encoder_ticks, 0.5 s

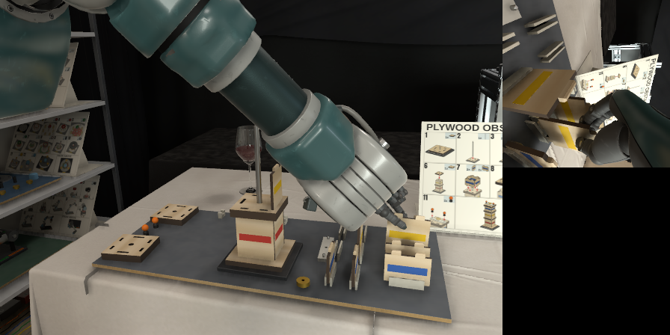R joints 27 36 -36 68 -12 -56 22, 613 -426 114, -1 -71 -71, 100 -1 0, 2, tips 15 39 124, 24 55 125, 6 55 125, -10 40 63, -21 39 56. Torso joints 811. Base. Camera -257 -406 498, 90 33 -29, 33 -94 -5
2356,2457,1634,2826,1915,1410,2303,2,15,39,124,24,55,125,6,55,125,-10,40,63,-21,39,56,811,0,0,2048

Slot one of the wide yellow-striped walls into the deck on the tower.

2357,2474,1643,2869,1938,1379,2279,0,17,50,120,23,48,123,6,50,123,-10,40,58,-21,39,53,811,0,0,2048
